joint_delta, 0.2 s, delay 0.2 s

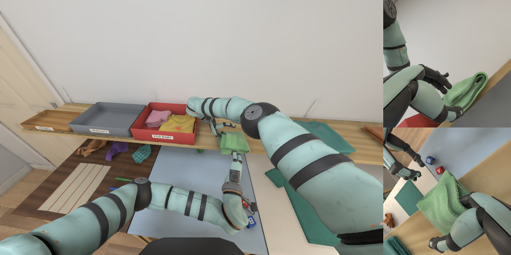R joints 98 11 -117 41 -130 135 83, 512 -182 398, -11 -99 -7, -12 9 -99, 48, tips 13 10 105, 18 70 105, 4 70 105. L joints 53 -3 -88 90 -12 -112 130, 394 -174 349, 86 -19 -48, -47 10 -88, 36, tips 13 -15 104, 17 -64 105, 4 -64 105. Torso joints 411. Base. Head 0 40. Camera 83 -1 793, 76 0 -65, 0 -100 0

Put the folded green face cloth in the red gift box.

R500500500500500500500501t500500500i500500500m500500500 L518485503469520505511505t500503500i500498500m500497500 B500500500 E500500
